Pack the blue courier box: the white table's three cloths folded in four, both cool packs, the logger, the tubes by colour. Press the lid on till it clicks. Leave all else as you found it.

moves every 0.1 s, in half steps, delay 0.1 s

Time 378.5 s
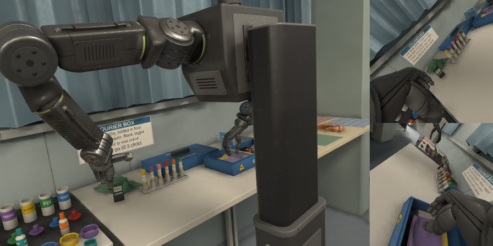C511 R545595550500600500403500475022t512522605i517557605m503557605r489557602l476559592e619500547 L432583451496598517527517405045t512490604i518432605m503432605r489431602l477429592e428486375

R480464504500512500500
R482468503t500498500i500502500m500502500r500502500l500502500
R486478502500508500500
R490486501
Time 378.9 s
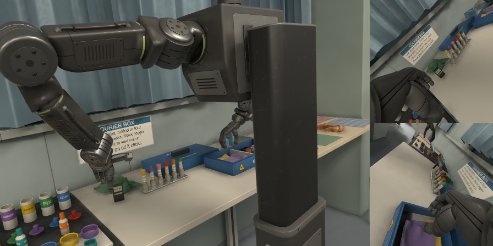C511 R542590551500600500402500480027t512520605i517559605m503559605r489560602l476562592e619498547 L432583451496598517527517405045t512490604i518432605m503432605r489431602l477429592e428486375

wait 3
R502498499
hold
hold
R493494496 L500498508498498501500l500501500
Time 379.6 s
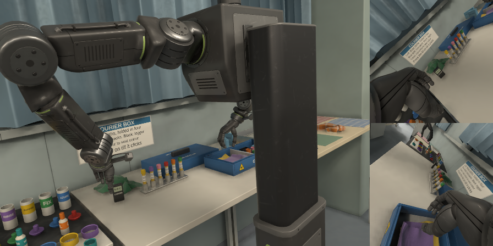C511 R541589551500600500402500482027t512520605i517559605m503560605r489560602l476562592e619498547 L432583451496598517527517405045t512490604i518432605m503432605r489431602l477429592e428486375

R481490491 L498496520496496499500t500498500i500501500r500501500l500502500
R464484486e483506512 L496494535491494499500t500499500m500501500
R452478481e477508515 L495490545491494497500l500499500
R439472479501500502500t500499500 L497486559491494497500t500497500i500502500r500501500l500501500
